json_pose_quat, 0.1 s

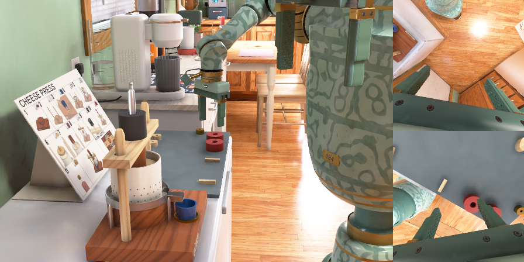R 221 -471 961, 0 -1 -100, 27 -96 1, 74. L 450 325 1269, 0 0 -100, -9 100 0, 110. Base. Camera 809 796 1375, -37 -88 -31, -92 39 -1
{"right": {"position": [0.221, -0.471, 0.961], "rotation": [0.004, 0.991, 0.135, 0.001], "gripper": 0.074}, "left": {"position": [0.450, 0.325, 1.269], "rotation": [0.000, -0.046, 0.999, -0.001], "gripper": 0.110}, "base": [0.000, 0.000, 0.000]}

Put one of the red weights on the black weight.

{"right": {"position": [0.196, -0.506, 0.929], "rotation": [0.004, 0.987, 0.159, 0.000]}}
